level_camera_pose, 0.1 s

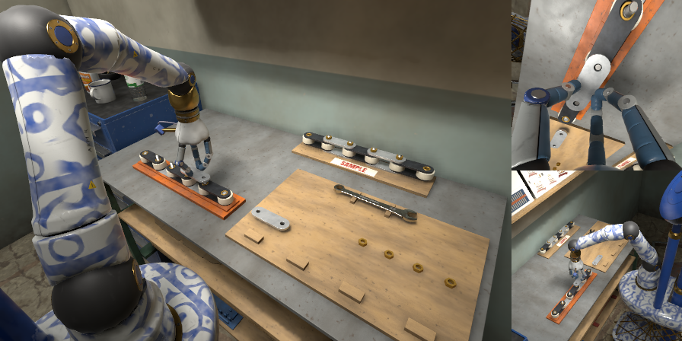R -194 458 686, 0 100 0, 63 0 78, 15, tips 0 -35 147, 5 3 147, -5 2 147. Base. Camera 542, -4 58 82, 100 7 0
R451615422500600500563500578015t500500500i500500500m500500500 B500500500

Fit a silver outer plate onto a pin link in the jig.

R451616422500600500563500578032t500531487i467481468m534480467
